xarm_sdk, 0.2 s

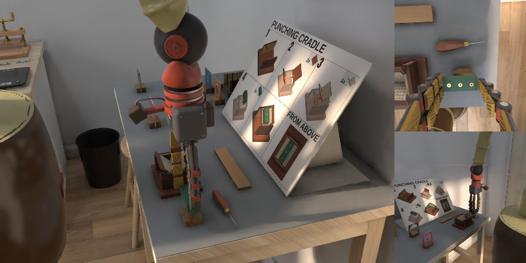R 440 -188 69, 0 0 -100, -2 -100 0, 61. Camera 298 -777 509, 23 85 -47, 96 -29 -4
arm.set_servo_cartesian([440.3, -188.4, 69.0, 179.9, 0.1, -1.1])
arm.set_gripper_position(394)

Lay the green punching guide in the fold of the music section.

arm.set_servo_cartesian([440.2, -157.8, 97.6, 180.0, 0.3, -1.1])
arm.set_gripper_position(331)
